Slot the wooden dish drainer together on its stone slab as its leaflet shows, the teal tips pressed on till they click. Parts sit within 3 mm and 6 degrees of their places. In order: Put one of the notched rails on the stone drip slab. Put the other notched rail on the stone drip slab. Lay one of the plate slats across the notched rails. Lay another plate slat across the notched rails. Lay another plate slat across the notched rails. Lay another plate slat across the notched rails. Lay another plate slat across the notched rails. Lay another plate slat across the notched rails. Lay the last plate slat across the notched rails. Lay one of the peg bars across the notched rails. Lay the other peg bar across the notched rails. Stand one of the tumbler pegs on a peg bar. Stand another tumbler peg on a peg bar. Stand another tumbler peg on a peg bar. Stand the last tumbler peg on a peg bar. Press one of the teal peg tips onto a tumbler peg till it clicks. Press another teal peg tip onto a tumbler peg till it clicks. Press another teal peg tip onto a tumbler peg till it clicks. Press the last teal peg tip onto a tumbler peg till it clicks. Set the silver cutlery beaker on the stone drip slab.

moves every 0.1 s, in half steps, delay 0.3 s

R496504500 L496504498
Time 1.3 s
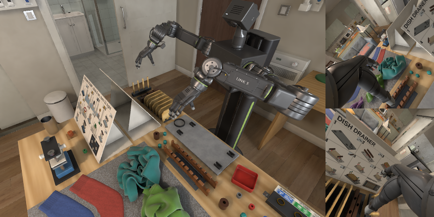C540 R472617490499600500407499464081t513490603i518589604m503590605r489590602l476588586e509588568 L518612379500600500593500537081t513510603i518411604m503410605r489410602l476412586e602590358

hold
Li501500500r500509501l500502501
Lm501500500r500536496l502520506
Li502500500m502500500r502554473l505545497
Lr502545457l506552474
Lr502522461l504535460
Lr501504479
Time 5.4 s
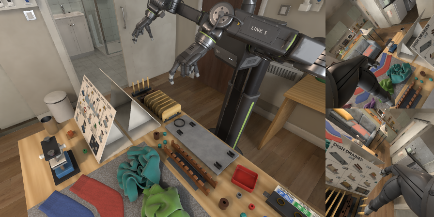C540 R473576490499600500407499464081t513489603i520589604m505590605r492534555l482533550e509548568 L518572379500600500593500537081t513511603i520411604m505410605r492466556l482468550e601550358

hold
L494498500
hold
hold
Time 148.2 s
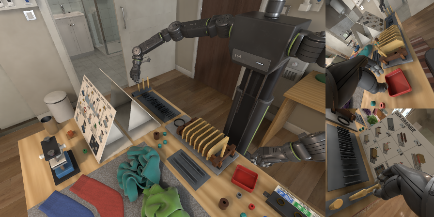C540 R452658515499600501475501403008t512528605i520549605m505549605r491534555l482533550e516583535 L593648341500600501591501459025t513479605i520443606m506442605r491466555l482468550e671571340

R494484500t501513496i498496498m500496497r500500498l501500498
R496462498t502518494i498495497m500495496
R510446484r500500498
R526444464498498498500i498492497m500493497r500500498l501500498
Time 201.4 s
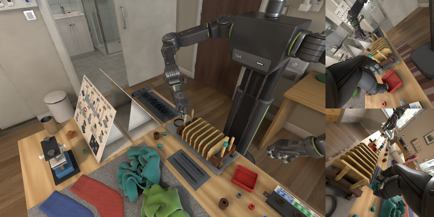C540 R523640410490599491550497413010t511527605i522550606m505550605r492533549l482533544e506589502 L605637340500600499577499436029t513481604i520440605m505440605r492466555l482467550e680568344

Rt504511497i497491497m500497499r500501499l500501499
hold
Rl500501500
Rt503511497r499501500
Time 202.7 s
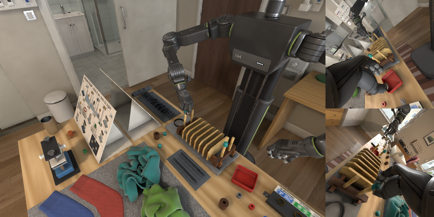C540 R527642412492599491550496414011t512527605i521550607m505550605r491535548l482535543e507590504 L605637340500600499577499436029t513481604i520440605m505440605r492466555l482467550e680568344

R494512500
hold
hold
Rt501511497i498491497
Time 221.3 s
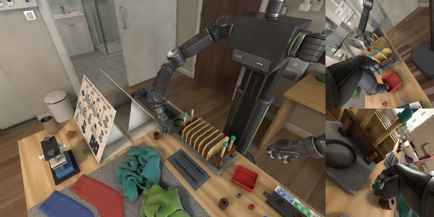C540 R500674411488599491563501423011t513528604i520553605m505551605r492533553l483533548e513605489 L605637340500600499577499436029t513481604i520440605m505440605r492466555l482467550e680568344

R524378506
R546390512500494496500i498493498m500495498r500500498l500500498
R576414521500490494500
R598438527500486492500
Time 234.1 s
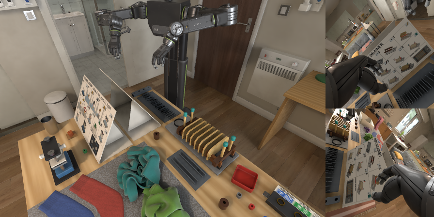C540 R431606501500600500500500400028t512519604i520560605m505559605r492534556l482533550e381572577 L496606469499600500579500562029t513481604i520440605m505440605r492466555l482467550e583554504

B506439585
B505438586
B505438586
B504438587
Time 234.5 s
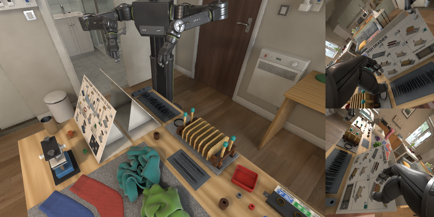C540 R431608493501600501524501403028t512519604i520560605m505559605r492534556l482533550e369571554 L502606478501600500561499579029t513481604i520440605m505440605r492466555l482467550e585554537

B505439585
B505439584
B505440582
B504442580
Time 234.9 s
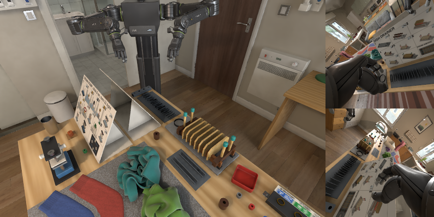C540 R441606488500600500548500412028t512519604i520560605m505559605r492534556l482533550e361571530 L513605492500600499539501592029t513481604i520440605m505440605r492466555l482467550e575554568

R508502500500500500500 B504445577
R506502500 B504447574
B503449570
B503452566
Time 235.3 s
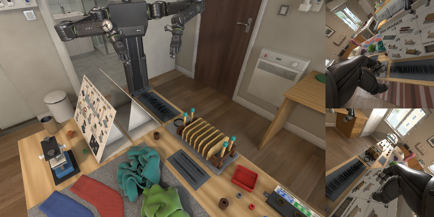C540 R446606483500600501568500427028t512519604i520560605m505559605r492534556l482533550e360571505 L516606504500600500516500599029t513481604i520440605m505440605r492466555l482467550e558554594

B503456562
B502460557
B502464551
B502467544
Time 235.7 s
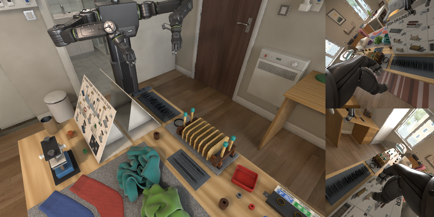C540 R452606481500600501581500442028t512519604i520560605m505559605r492534556l482533550e364571485 L516605516500600500495500600029t513481604i520440605m505440605r492466555l482467550e540554611

B502471538
B502476532
B502481527
B501485523
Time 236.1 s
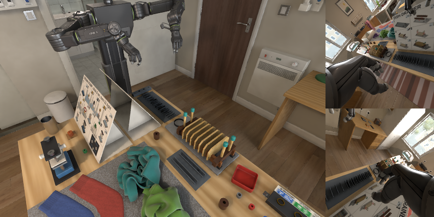C540 R460607480499600500589501455028t512519604i520560605m505559605r492534556l482533550e365571472 L518607524499600500480500598029t513481604i520440605m505440605r492466555l482467550e526554621

B501490517
B501495509
hold
hold
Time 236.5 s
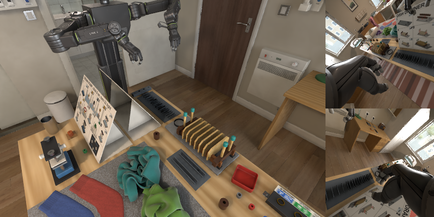C540 R460606481500600500592500461028t512519604i520560605m505559605r492534556l482533550e366571466 L515606529500600499473501596029t513481604i520440605m505440605r492466555l482467550e519553624

hold
hold
hold
R474506484t501496501i500504500m500504501
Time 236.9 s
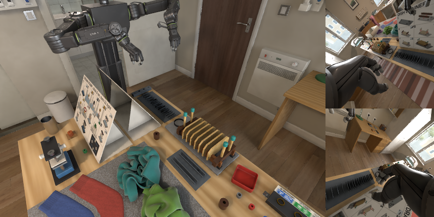C540 R461606480500600500593500462028t512519604i520560605m505559605r492534556l482533550e366571465 L515606529500600500472500596029t513481604i520440605m505440605r492466555l482467550e518553623

R446508472500502500500t501490501i500509500m500510501
R416510457500504500500t501485500i500514500m500515500
R396512447t500483500i500516500m500517500
R382514443500504500500
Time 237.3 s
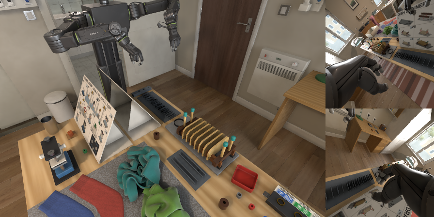C540 R459607479500600500592500462031t512518605i520562605m505561605r492534556l482533550e362571465 L515606529500600500472500596029t513481604i520440605m505440605r492466555l482467550e518553623

R378514439500504500500
R376514439502506502500
R376514439502506502500
R374514439502506502500
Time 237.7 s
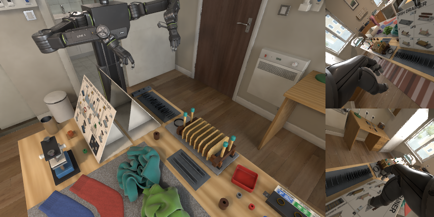C540 R442608471501600500592499460066t513500605i520578606m505579606r492534556l482533550e342571469 L515606529500600500472500596029t513481604i520440605m505440605r492466555l482467550e518553623

R374514439500506502500
R374514437
R374514437500504500500
R374514437500506500500
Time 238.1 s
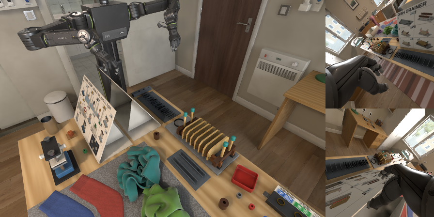C540 R421610461500600500590500457068t512499605i520579606m505580606r492534556l482533550e323569478 L515606529500600500472500596029t513481604i520440605m505440605r492466555l482467550e518553623

R374514437
R374514439500506502500e438482566
R374514437500506502500
R374514437
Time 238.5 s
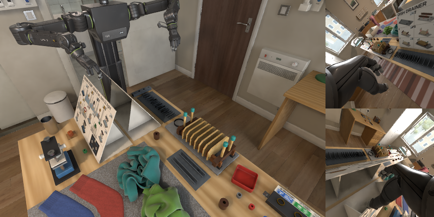C540 R400612452501600500589499454068t512499605i520579606m505580606r492534556l482533550e309565489 L515606529500600500472500596029t513481604i520440605m505440605r492466555l482467550e518553623

R374514437500506500500
R374514437500506500500
R374514437
R374514439500506502500
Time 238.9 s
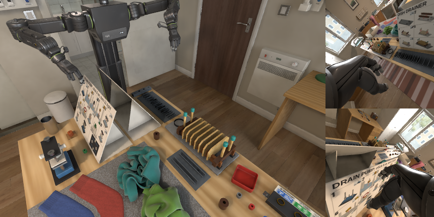C540 R380614442500600500588500452068t513499605i520579606m505580606r492534556l482533550e302563498 L515606529500600500472500596029t513481604i520440605m505440605r492466555l482467550e518553623

R374516439500506502500e486504522
R374524439500506502500e490508516
R380534441500506500500e496512504
R396558447
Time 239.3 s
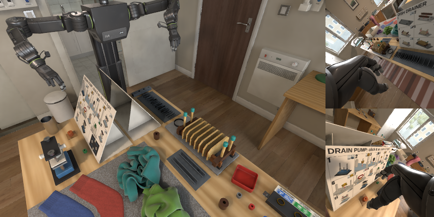C540 R359616432501600500586500449068t513499605i520579606m505580606r492534556l482533550e299562502 L515606529500600500472500596029t513481604i520440605m505440605r492466555l482467550e518553623

R414582457500504502500
R442608470
R466626480
R486638488
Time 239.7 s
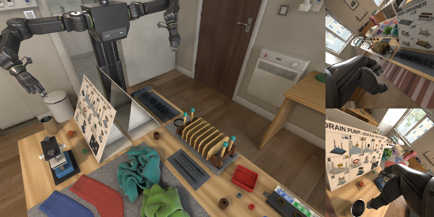C540 R340622423501600501585499447068t513499605i520579606m505580606r492534556l482533550e300565500 L515606529500600500472500596029t513481604i520440605m505440605r492466555l482467550e518553623

R494638494
R498622496
R498598498
R498564498
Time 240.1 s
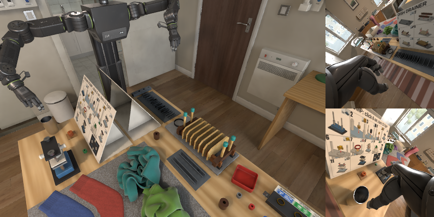C540 R334641420501600501584500446068t513499605i520579606m505580606r492534556l482533550e305568493 L515606529500600500472500596029t513481604i520440605m505440605r492466555l482467550e518553623

hold
hold
R498508496500500500500
hold
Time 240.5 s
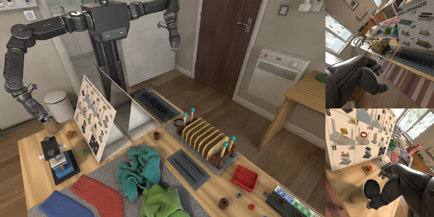C540 R334656420500600500584500446068t513499605i520579606m505580606r492534556l482533550e310571488 L515606529500600500472500596029t513481604i520440605m505440605r492466555l482467550e518553623

hold
hold
R498508496500508500500
R498510496500516500500
R498514496500526500500
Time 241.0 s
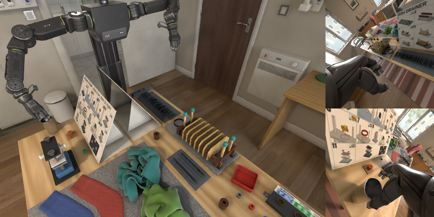C540 R334656420500600500584500446068t513499605i520579606m505580606r492534556l482533550e310571488 L515606529500600500472500596029t513481604i520440605m505440605r492466555l482467550e518553623

R500516498500534500500
R500518498500538500500
R500518498500540500500
R500516496500538500500
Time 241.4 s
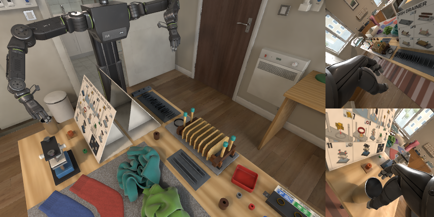C540 R334657421500600500577500436068t513499605i520579606m505580606r492534556l482533550e309570490 L515606529500600500472500596029t513481604i520440605m505440605r492466555l482467550e518553623

R500518496500534500500
R498526496500522498500
R498536498
R498532496500504500500
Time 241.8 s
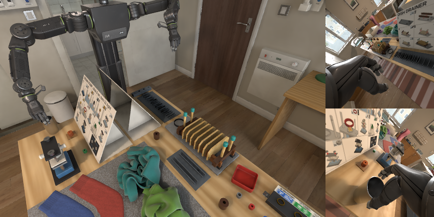C540 R334659421500600500561500421068t513499605i520579606m505580606r492534556l482533550e307569491 L515606529500600500472500596029t513481604i520440605m505440605r492466555l482467550e518553623

hold
hold
hold
hold
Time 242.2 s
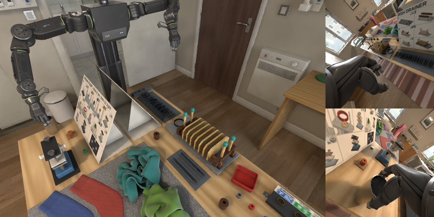C540 R334663421500600500557500418068t513499605i520579606m505580606r492534556l482533550e309570490 L515606529500600500472500596029t513481604i520440605m505440605r492466555l482467550e518553623

hold
R496508496
R494510496
R494512494
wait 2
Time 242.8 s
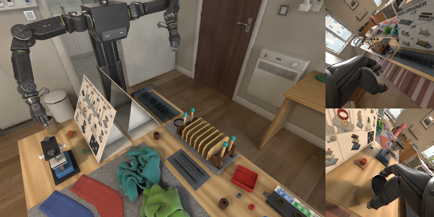C540 R334663421500600500556500417068t513499605i520579606m505580606r492534556l482533550e309570490 L515606529500600500472500596029t513481604i520440605m505440605r492466555l482467550e518553623

hold
hold
R498506498t500503500i500497500m500497500
R500506500t500504500i500496500m500496500
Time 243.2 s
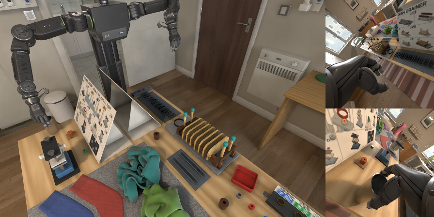C540 R334664421500600500557500417068t513499605i520579606m505580606r492534556l482533550e309571489 L515606529500600500472500596029t513481604i520440605m505440605r492466555l482467550e518553623

Ri500496500m500496500
Rt500503500i500496500m500495500
R498508496t500503500i500496500m500495500
Rt500503500i500496500m500495500
Rt500503500i500496500m500495500
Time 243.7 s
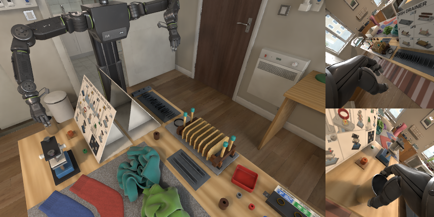C540 R334664421500600500557500418060t513503605i520575606m505575606r492534556l482533550e309570490 L515606529500600500472500596029t513481604i520440605m505440605r492466555l482467550e518553623

Rt500503500i500496500m500495500
Rt500500499i501500500m500499500
Rt500508500i500497500m500497499r500500499
Rt501517499i499494499m500494498r500500497l500500498
Rt501521499i499491499m500491498
Rl501500498
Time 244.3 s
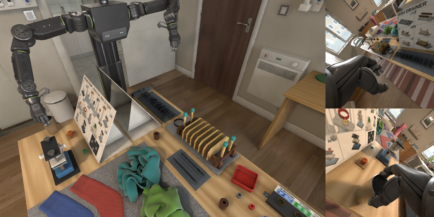C540 R334664421500600500557500418054t513504604i520571606m505571606r492534555l482533550e309570490 L515606529500600500472500596029t513481604i520440605m505440605r492466555l482467550e518553623

R498502496t501521498i499489499m500488498r500500498l501501498
R498482496r500500498
R500454498r500500498l500500498
R508420502r500500498l500500498
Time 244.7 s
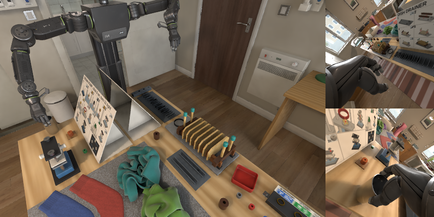C540 R334664421500600500557500417051t513507605i520570605m505570605r492534553l483533547e309570490 L515606529500600500472500596029t513481604i520440605m505440605r492466555l482467550e518553623

R520392506
R540380512500496500500t500521497r500500498l500500498e460450556
R560380520500494500500e468452550
R574386527500492500500
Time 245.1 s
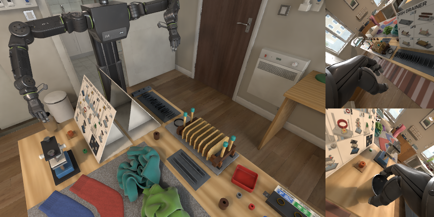C540 R336652422500600500557500418051t513506605i520570605m505570605r492534550l482533545e304566495 L515606529500600500472500596029t513481604i520440605m505440605r492466555l482467550e518553623

R580390531500492500500r500501499l500501499
R582392531502492498500
R584392533502492498500
R584392533502492498500
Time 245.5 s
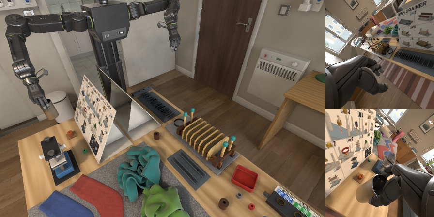C540 R347632427499600499559500420051t512506605i520570605m505570605r492534549l482533544e300559502 L515606529500600500472500596029t513481604i520440605m505440605r492466555l482467550e518553623

R586392533502492500500m500489498r499501499l500501499
R586392535502492500500
R588396537502492498500
R594404539502492498500
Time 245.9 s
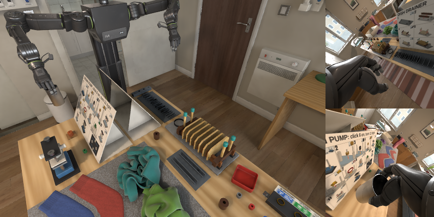C540 R361614432500600499563500422051t512506605i520570605m505570605r492535548l482534543e299555504 L515606529500600500472500596029t513481604i520440605m505440605r492466555l482467550e518553623

R602414543502490498500
R610428549502490500500
R616444553500490500500
R622462559500490500500
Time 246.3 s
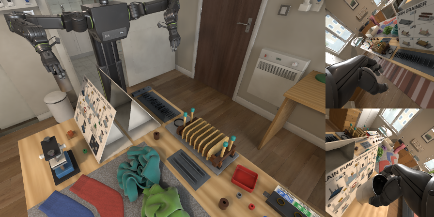C540 R376597439500600500566500425051t512506605i520570605m505570605r491535547l482535542e301556500 L515606529500600500472500596029t513481604i520440605m505440605r492466555l482467550e518553623

R624476561500490498500
R626490563500490498500
R626498563502490498500e599540419 Le498502516
R626504565502490498500e605518425 Le498500516
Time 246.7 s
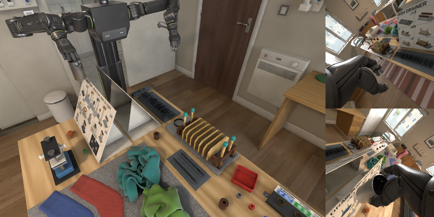C540 R396589449499600500570500429051t512506605i520570605m505570605r491535547l482535542e310563488 L515606529500600500472500596029t513481604i520440605m505440605r492466555l482467550e518553623

R626508567500490500500e609490433 Le498500516
R621518571500490500500e608478443 Le498500514
R615530573500492500500e612476451
R605548577e610480459
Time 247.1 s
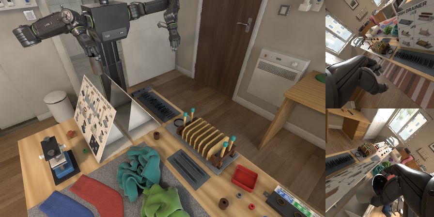C540 R417588461500600500574500433051t512506605i520570605m505570605r491535547l482535542e327567475 L515606529500600500472500596029t513481604i520440605m505440605r492466555l482467550e518553623

R597562577500502498500e616478467
R585578579500508498500e614482473
R575588579500512498500e622484481
R567598579500512498500e624488487
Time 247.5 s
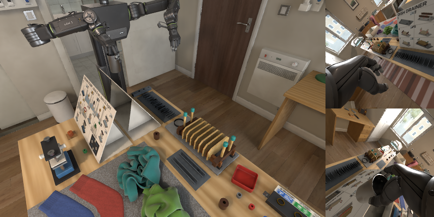C540 R435595474500600500576500435051t512506605i520570605m505570605r491535547l482535542e344564468 L515606529500600500472500596029t513481604i520440605m505440605r492466555l482467550e518552623

R563602578500510498500e630490495
R559604578502510500500e636492503
R557602574502510500500e640496513
R550588564502510500500e634488523
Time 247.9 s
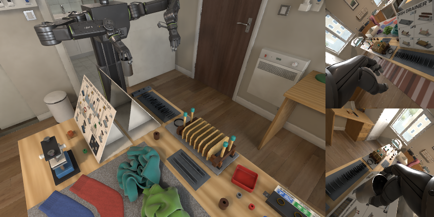C540 R448610487500600500571500430051t512506605i520570605m505570605r491535547l482535542e363562465 L515606529500600500472500596029t513481604i520440605m505440605r492466555l482467550e518552623

R540570550500508498500e612480525
R524542530e576482521
R510520512
hold
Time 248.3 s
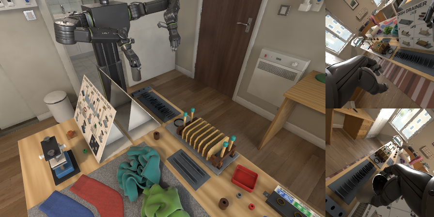C540 R457625499500600500567500426051t512506605i520570605m505570605r491535547l482535542e384561468 L515606529500600500472500596029t513481604i520440605m505440605r492466555l482467550e518552623

hold
hold
hold
hold
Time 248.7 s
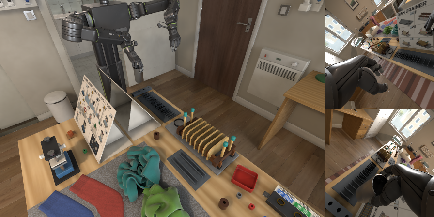C540 R458628501501600500566499425051t512506605i520570605m505570605r491535547l482535542e387559469 L515606529500600500472500596029t513481604i520440605m505440605r492466555l482467550e518552623

hold
R500500498
R502498498
hold
hold
